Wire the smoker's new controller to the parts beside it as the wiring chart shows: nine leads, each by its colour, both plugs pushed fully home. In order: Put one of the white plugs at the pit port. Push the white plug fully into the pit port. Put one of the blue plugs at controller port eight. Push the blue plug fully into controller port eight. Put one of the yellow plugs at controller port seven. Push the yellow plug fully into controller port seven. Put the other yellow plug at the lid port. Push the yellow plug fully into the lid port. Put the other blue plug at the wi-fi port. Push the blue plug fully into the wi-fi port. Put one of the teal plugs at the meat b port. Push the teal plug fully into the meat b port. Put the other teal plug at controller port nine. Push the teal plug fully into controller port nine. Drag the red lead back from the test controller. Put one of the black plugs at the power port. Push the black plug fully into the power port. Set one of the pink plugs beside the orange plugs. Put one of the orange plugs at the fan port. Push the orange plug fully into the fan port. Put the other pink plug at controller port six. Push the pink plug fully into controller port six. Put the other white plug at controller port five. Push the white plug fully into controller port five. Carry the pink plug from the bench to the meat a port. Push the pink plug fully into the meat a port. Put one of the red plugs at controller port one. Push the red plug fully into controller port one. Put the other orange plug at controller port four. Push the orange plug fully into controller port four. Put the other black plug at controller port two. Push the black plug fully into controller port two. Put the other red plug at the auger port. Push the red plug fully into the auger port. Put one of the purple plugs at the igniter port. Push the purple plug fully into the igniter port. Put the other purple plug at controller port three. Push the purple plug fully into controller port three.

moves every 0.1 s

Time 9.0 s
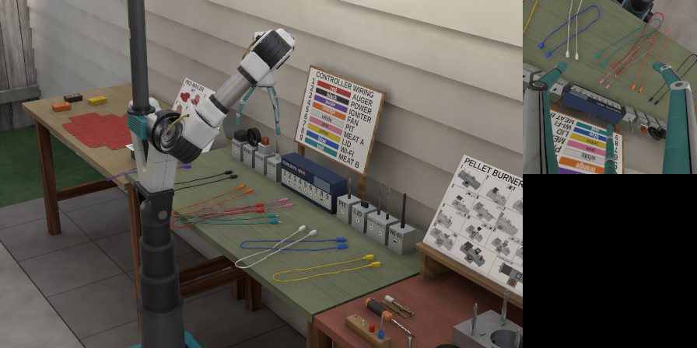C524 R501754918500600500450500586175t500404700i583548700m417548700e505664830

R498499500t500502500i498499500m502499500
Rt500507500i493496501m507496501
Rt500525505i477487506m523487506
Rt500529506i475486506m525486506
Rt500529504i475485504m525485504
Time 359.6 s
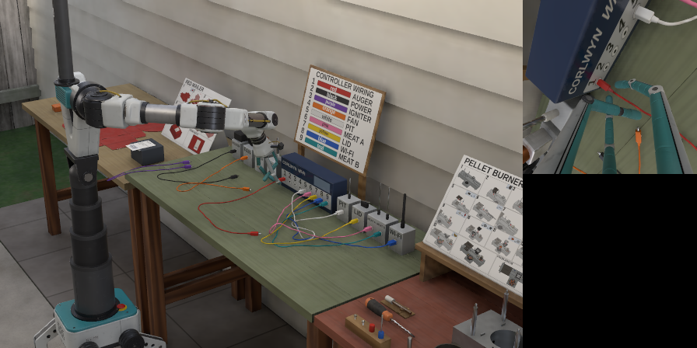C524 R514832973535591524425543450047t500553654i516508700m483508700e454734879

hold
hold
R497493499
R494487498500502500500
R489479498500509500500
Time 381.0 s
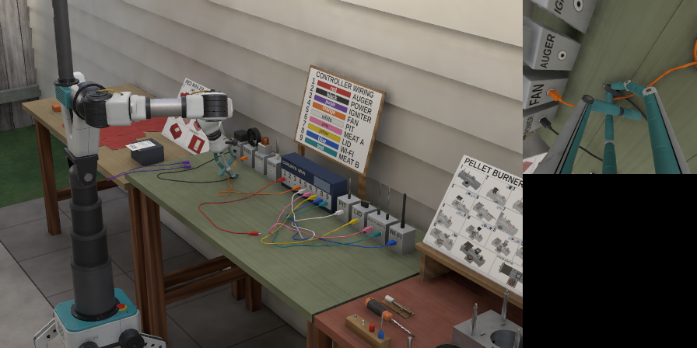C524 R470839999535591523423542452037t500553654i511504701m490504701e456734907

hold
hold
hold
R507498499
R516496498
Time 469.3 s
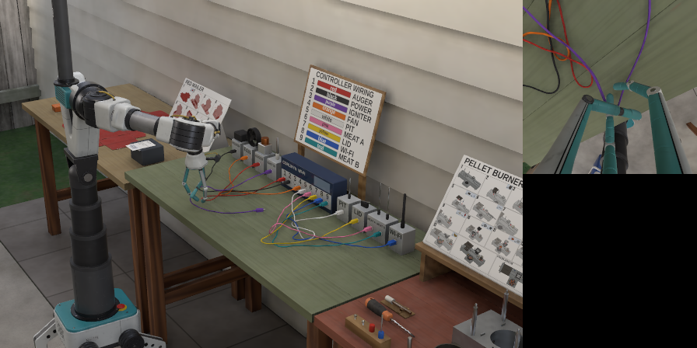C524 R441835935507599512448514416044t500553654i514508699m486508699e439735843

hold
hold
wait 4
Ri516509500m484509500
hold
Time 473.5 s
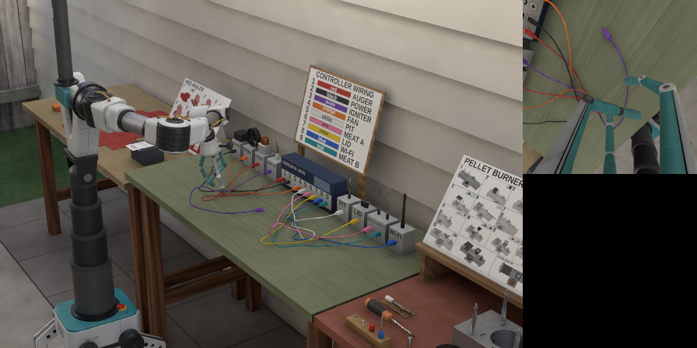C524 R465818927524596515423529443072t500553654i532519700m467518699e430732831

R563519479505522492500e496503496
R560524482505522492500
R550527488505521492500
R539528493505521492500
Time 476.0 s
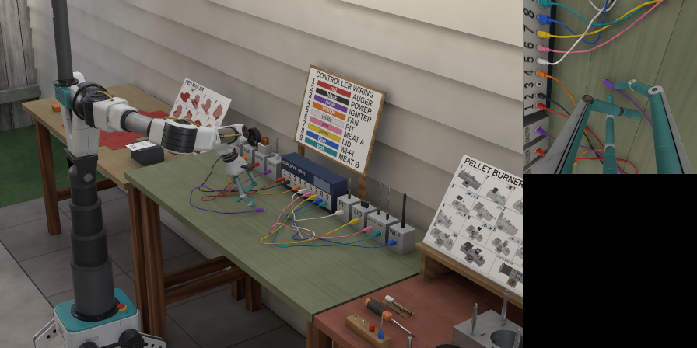C524 R493833922541591511413542476046t500553654i515509700m485509700e434734836

R516519507
R509519504
R504515502
hold
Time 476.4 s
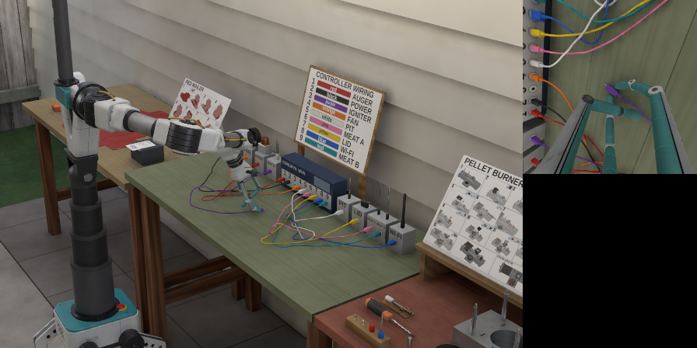C524 R496839923541591511413542476046t500553654i515509700m485509700e437736839

R499503501
hold
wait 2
Ri494496501m506496501
hold
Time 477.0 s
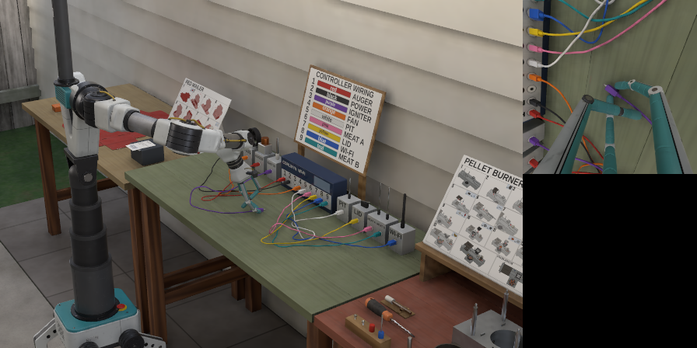C524 R497839923541591511413542476045t500553654i514508700m486508700e437736840

Ri493496500m507496500
Ri492496498m509496498
Ri489495497m511495497
Ri487496496m513496496
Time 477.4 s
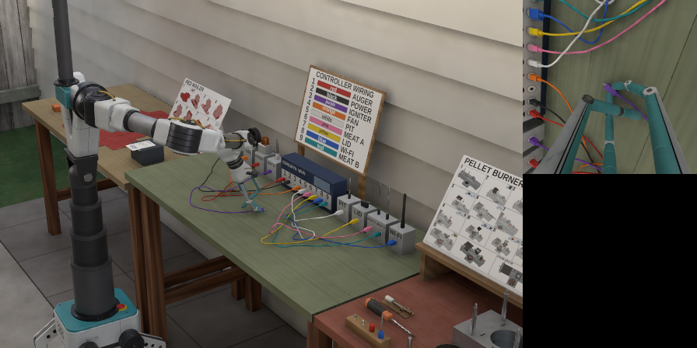C524 R496839923541591511413542476038t500553654i511504701m490504701e437736840

Ri485498495m514497495
Ri484500495m516500495
Ri483501495m517501495
hold
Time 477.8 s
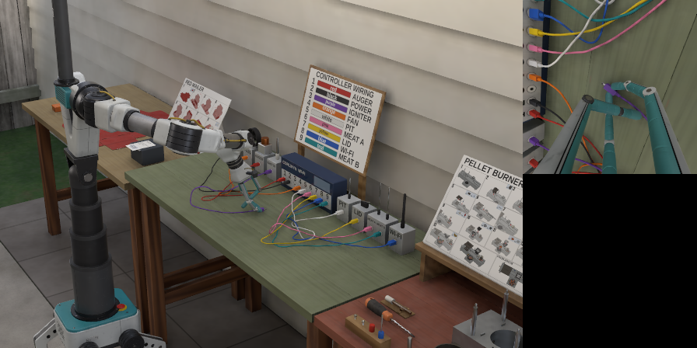C524 R496839923541591511413542476037t500553654i510504701m490504701e437736840

hold
hold
R497491500500499500500
R495481500500498500500
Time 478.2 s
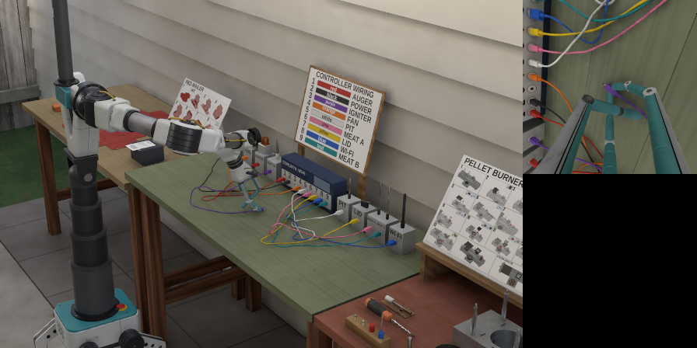C524 R496839923541591511413542476038t500553654i510505701m490505701e437736840

R494468501500495500500e491491488
R495459505500493500500e491489488
R503457516500491500500e499487498
R512460529500490500500
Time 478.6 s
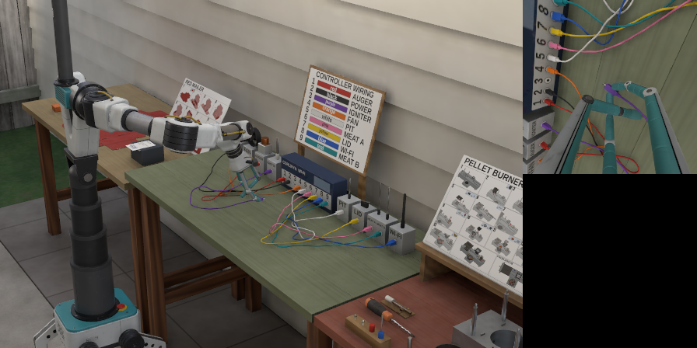C524 R496827925540591514415542469038t500553654i510505701m490505701e435733837

R524473542500490500500
R531486549500490500500
R535496553500490500500
R537503553500490500500
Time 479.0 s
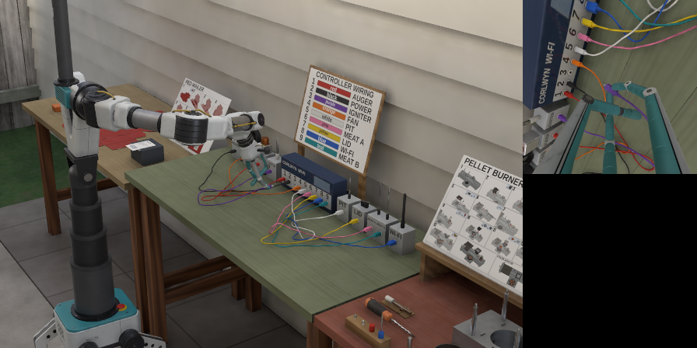C524 R505823940537591518418542460038t500553654i510505701m490505701e442731847

R538510550500490500500
R538517544500490499500e522511548
R536520535500490499500
R532519527501491499500
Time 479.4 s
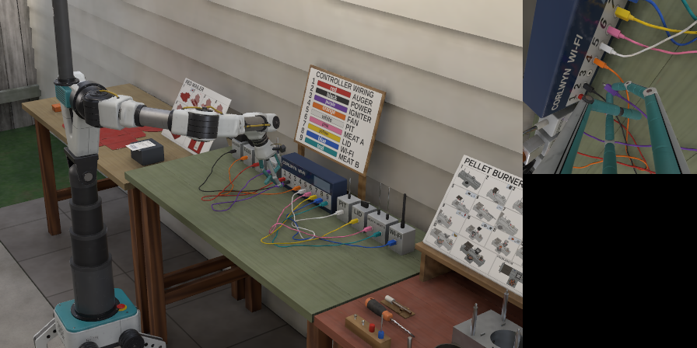C524 R517828954535591522423541451038t500553654i510505701m490505701e450734863

R525514519
R518508513
R510503508
hold
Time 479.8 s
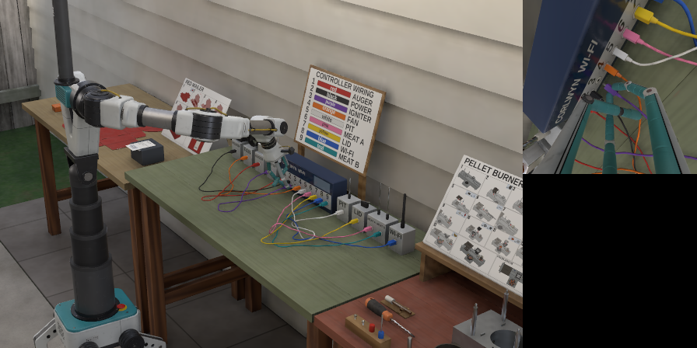C524 R523831958534591524425542449038t500553654i510505701m490505701e452737870

hold
R499498501500500499500
R499498500
hold
hold
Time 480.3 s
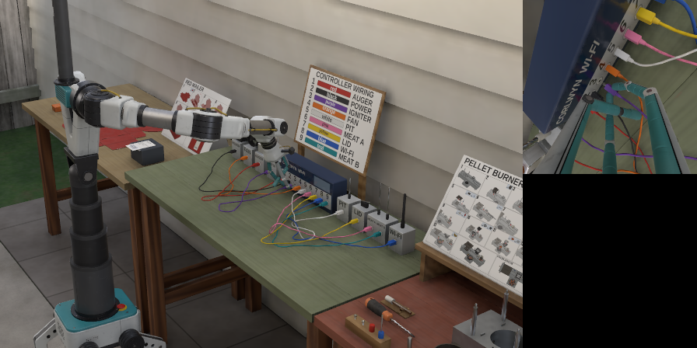C524 R524831959535591524425542449038t500553654i510505701m490505701e452737870

R501498501499499501500
R503497503
R505497505
R505498506
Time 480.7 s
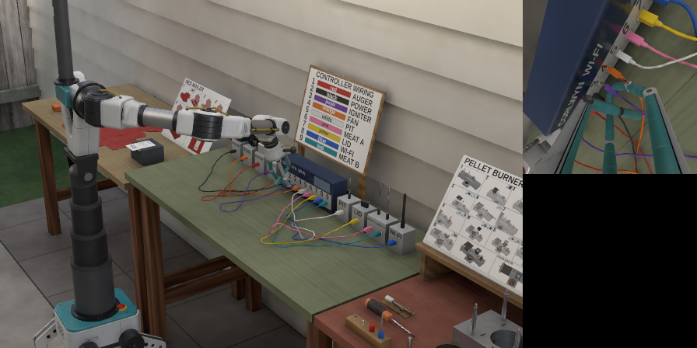C524 R525831959534591524425541448038t500553654i510505701m490505701e452738871

R505498506
R506497505
R506496505
R507496506
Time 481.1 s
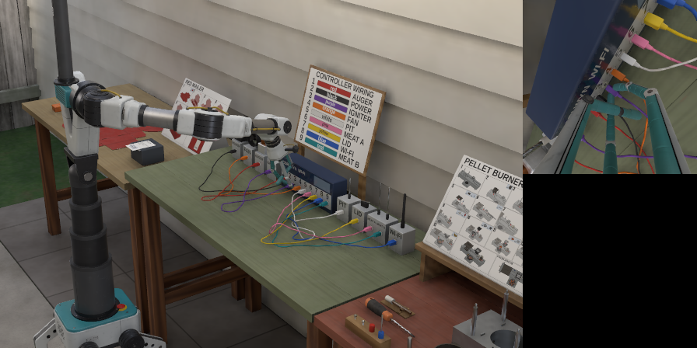C524 R527831960533591523425541448040t500553654i510508701m490509701e453738874

R506497506
R506497506
hold
R503498503
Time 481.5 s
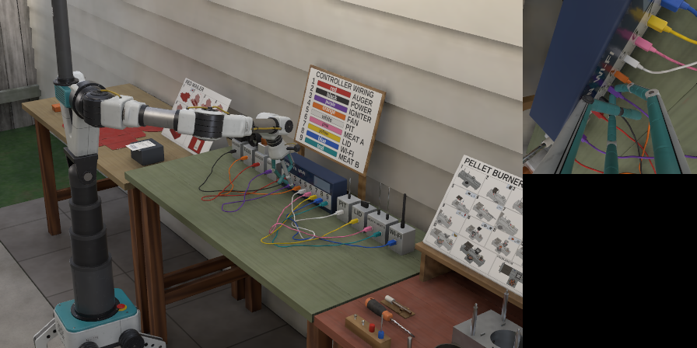C524 R528830961533591523425540447044t500553654i510512702m490513702e453738876

R500499501
R497500500
R497501499
hold
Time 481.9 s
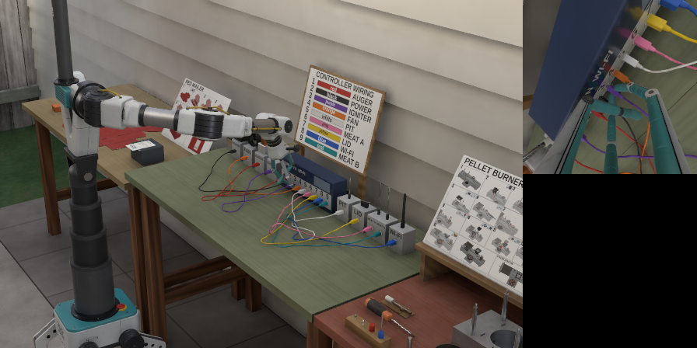C524 R528830961533591523425541448042t500553654i510510702m490511702e453738875

hold
R499499501
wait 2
Ri507504500m493504500
Ri506504500m494504500
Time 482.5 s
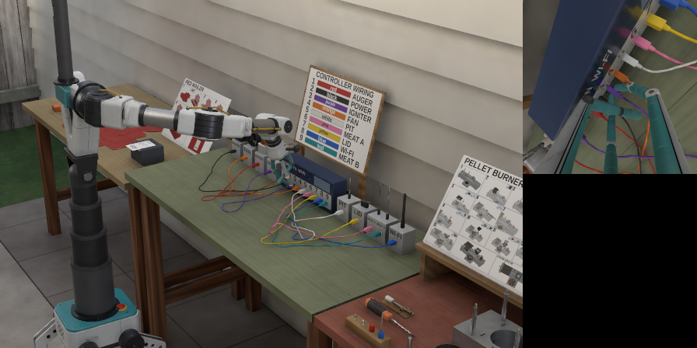C524 R528831961534591524425541448045t500553654i512511701m488512701e453738875

Ri506504499m494503499
Ri504501500m496501500
Ri502498499m499498499
Ri501496500m500497500
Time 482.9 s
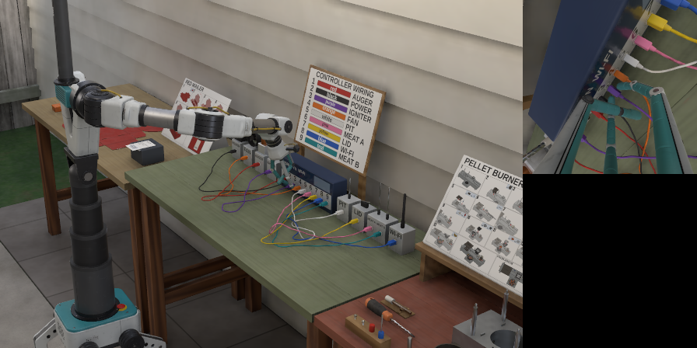C524 R528831961534591524425541448050t500553654i516513700m484513701e453738875

Ri500495500m501495500
Ri500495500m501495500
Ri499497501m500499500
Ri500501500m500502500
Ri501503500m499502500
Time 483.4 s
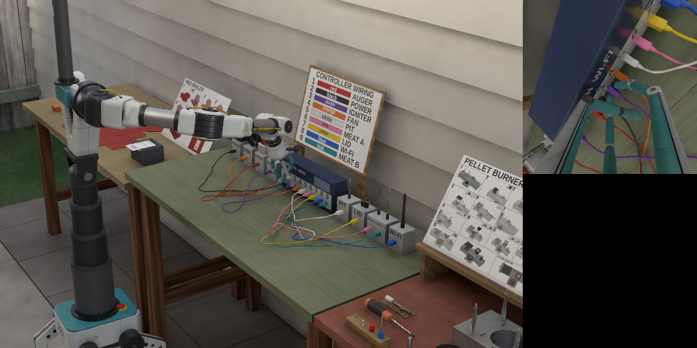C524 R528831961534591524425541448046t500553654i515508701m485509701e453738875

Ri501502499m499501499
Rm499500499
Ri502502499
R497499499i501501500
R493499496i502501500
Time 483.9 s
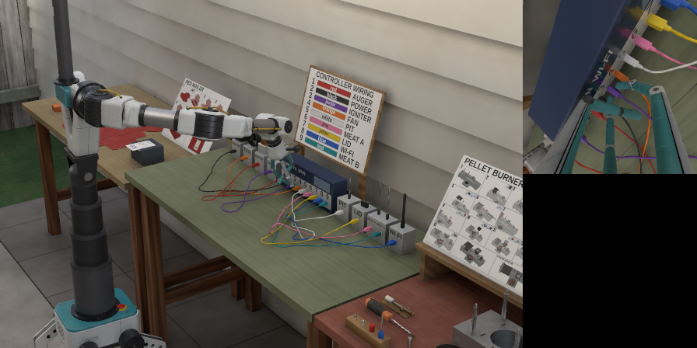C524 R528831961534591524425541448048t500553654i516510699m484510700e453738874

R487500492i502501501
R484502491501501499500i503501501
R485502491
R489502495i500499500
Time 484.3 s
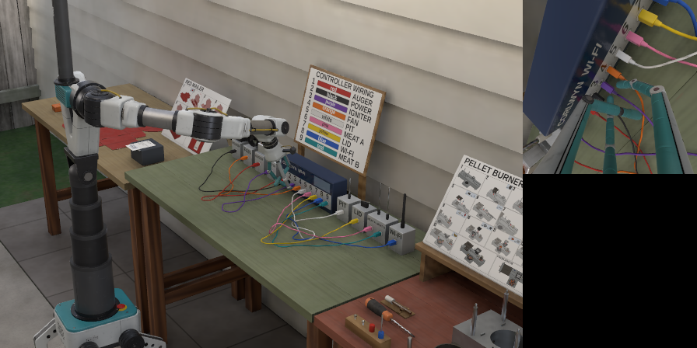C524 R524831959535591524425542448050t500553654i518511700m484510700e452738870

Rm499500500
hold
R498499500
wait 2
Ri485492498m514492498
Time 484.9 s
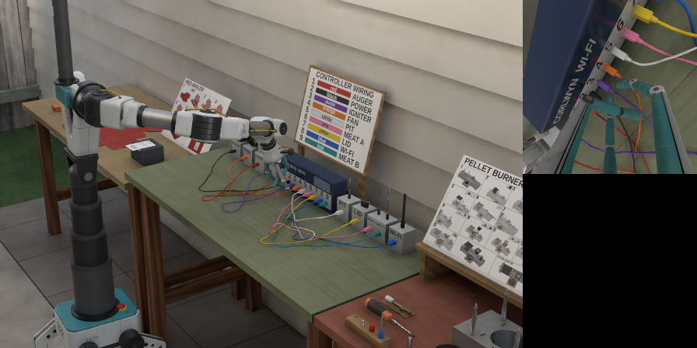C524 R523832958535591524425542449050t500553654i518510700m483510700e452738869

hold
Rm512493498
Ri493496498m507496499
Ri489495496m511494497
Ri485493494m515492495
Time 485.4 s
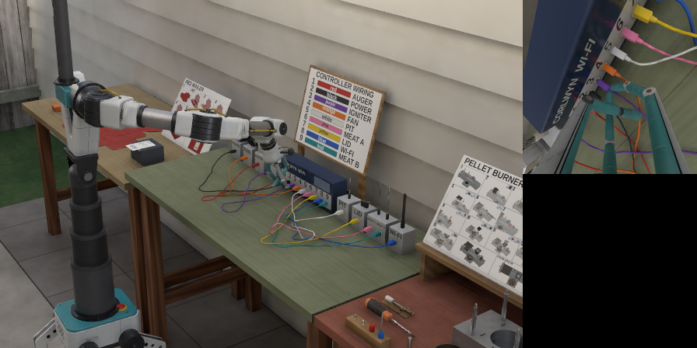C524 R523832958535591524425542449032t500553654i507503699m493503700e452738869

Ri481492492m519491493
Ri478492490m522491491
Ri475492489m524492489
hold
hold
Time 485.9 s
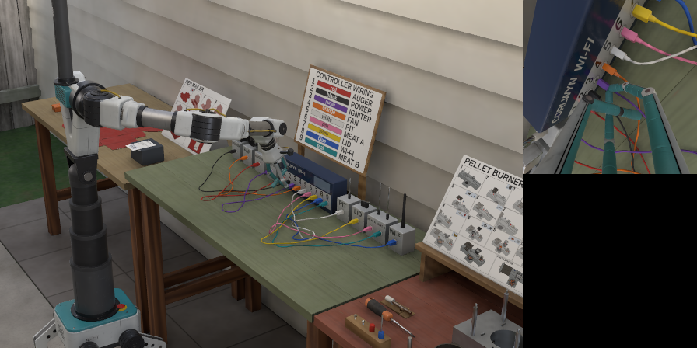C524 R522832958534591524425542449029t500553654i505501698m495501699e452738869

R502497503i497501499m503501499
R504497504i495502499m505501498
R506496506i493502498m507501497
R507496507i491499497m509498495
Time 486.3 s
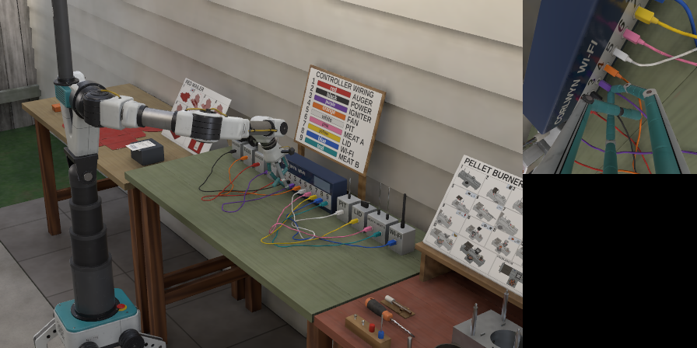C524 R524832958534591524425542449034t500553654i505507699m494507699e452738870

R508496507i489494495m512493493
R508496507i488488494m515487492
R507497507
R506497507
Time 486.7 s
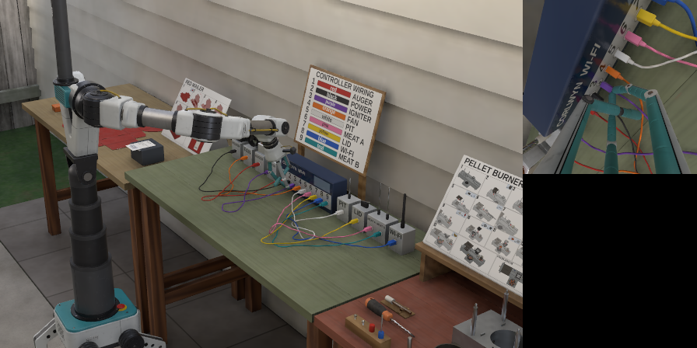C524 R525831959534591523425541448037t500553654i505509699m494510699e452738872

Ri497490498m504489499
R504498506i495483496m507482497
R500500503i493476494m507476496
R496501500i490473492m508474494
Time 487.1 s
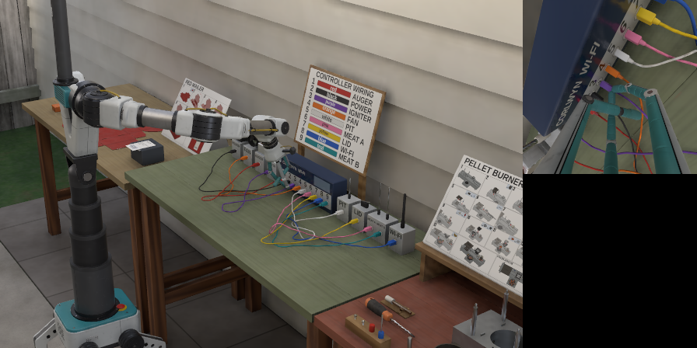C524 R524832958533591523425541448033t500553654i506505699m495506700e452738872

R497500500i489473491m510473492
R500499502i487474490m512474490
hold
hold
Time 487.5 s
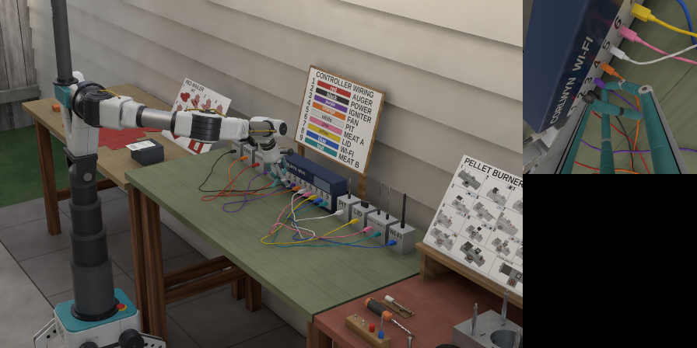C524 R522833957534591523425541448036t500553654i506492697m494492698e452738870

hold
hold
Ri515509502m485509502
hold
Ri515508502m484508502
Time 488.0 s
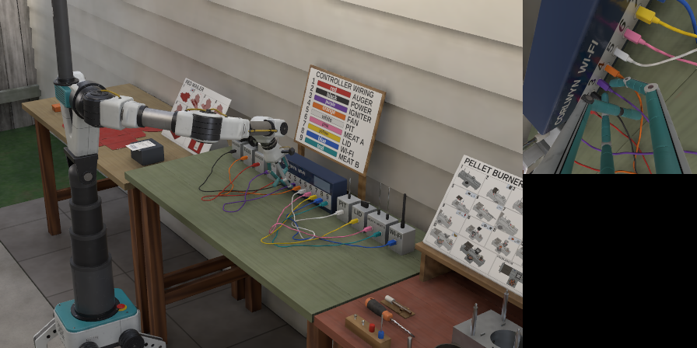C524 R524832959534591524425542449047t500553654i518499699m481499699e452738870

Ri511508501m489508501
Ri500506501m500507501
Ri496506501m503510502
Ri492505502m507509502
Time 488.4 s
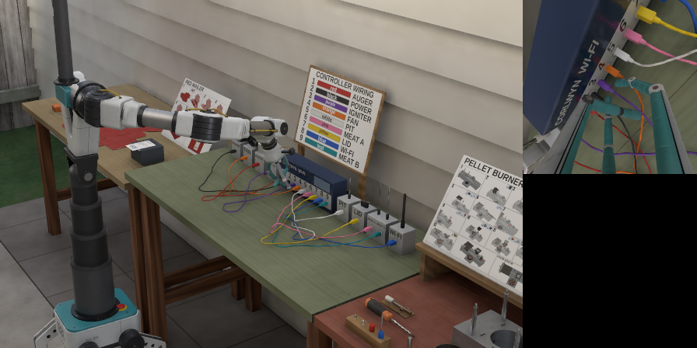C524 R524832959535591524425542449049t500553654i518506700m481509701e452738870

Ri495502500m505502500
Ri498500500m502498499
Ri501500499
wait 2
Ri500501500
hold
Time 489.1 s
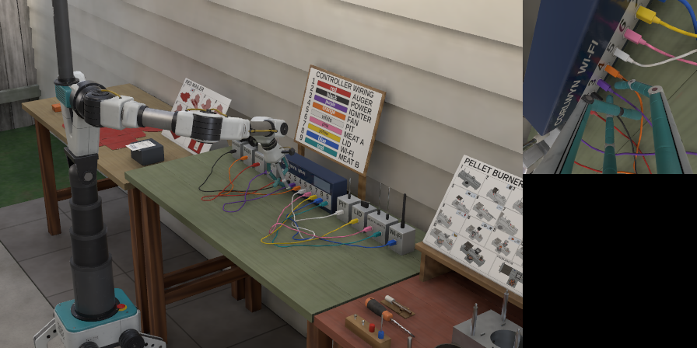C524 R524832959535591524425542449046t500553654i515509699m485508700e452738870

R498497500
R496490499e500494498
R493482497
R489470494
R483461491
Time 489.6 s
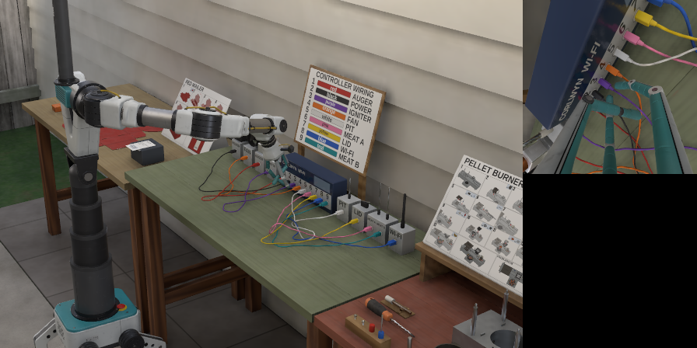C524 R523828958535591524425542449046t500553654i515509699m485508700e451736868

R476455486
R468452480
R462453476
R458456473
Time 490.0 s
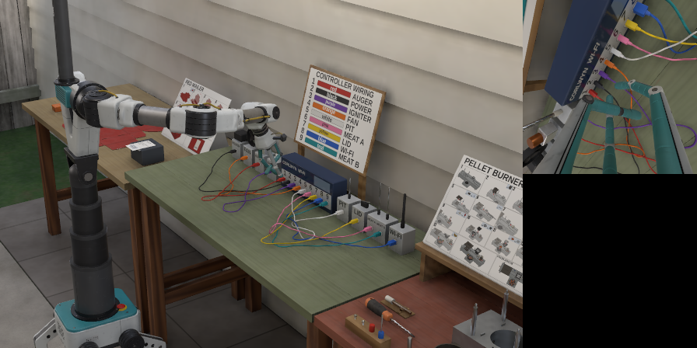C524 R515814952535590524425543449046t500553654i515509699m485508700e448730858

R456461472
R457465473
R462471476
R468476481
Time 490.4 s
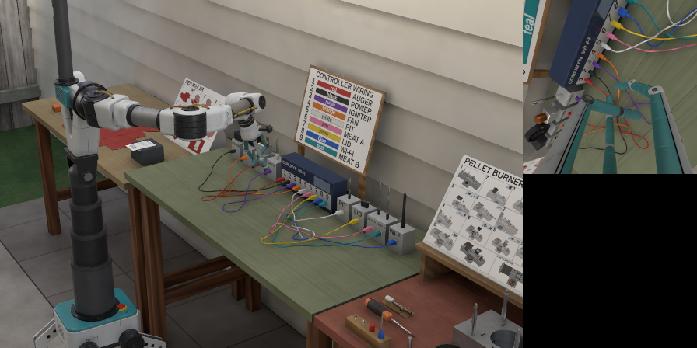C524 R502803944535590524425543449046t500553654i515509699m485508700e441727845

R479484488
R488491494
hold
hold
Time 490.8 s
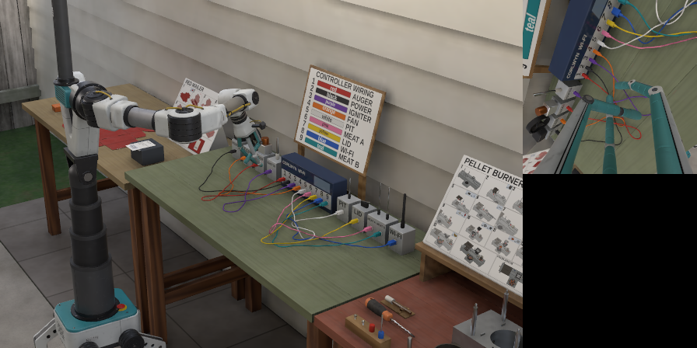C524 R497800940535591524425543449046t500553654i515509699m485508700e438727841

hold
Ri512507500m488507500
Ri519511502m481511502
Ri521512502m479512502
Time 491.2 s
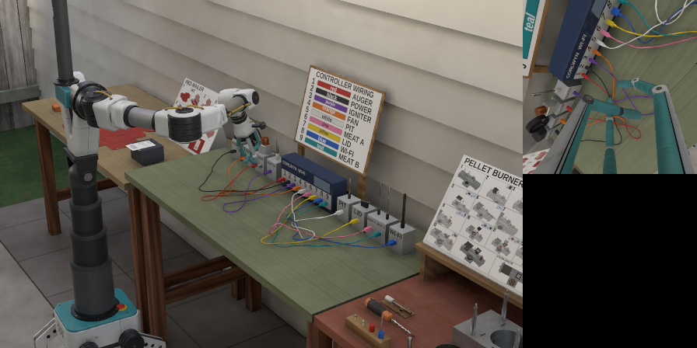C524 R497800940535591524425542449062t500553654i525515700m474514700e438727841

Ri521512501m480512501
Ri519511499m482511499
Ri516509498m484510498
Rm490506498
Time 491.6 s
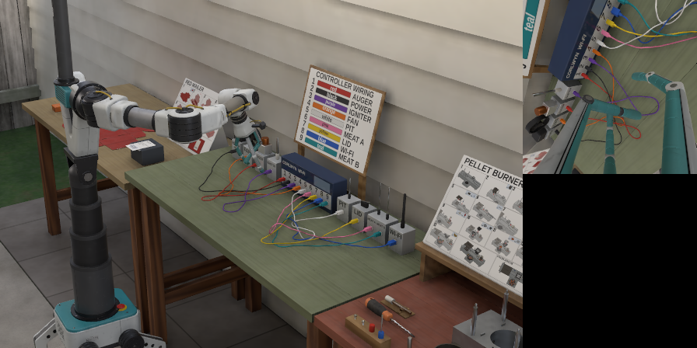C524 R497800940535591524425542449099t500553654i550529700m450529701e438727841

hold
hold
hold
hold
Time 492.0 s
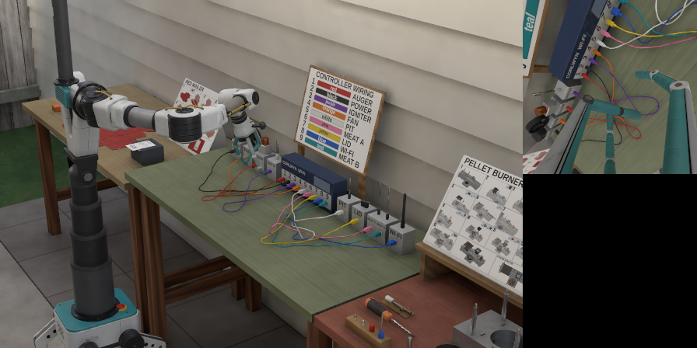C524 R497800940535591524425542449106t500553654i554531700m446531700e438727841

hold
hold
hold
hold
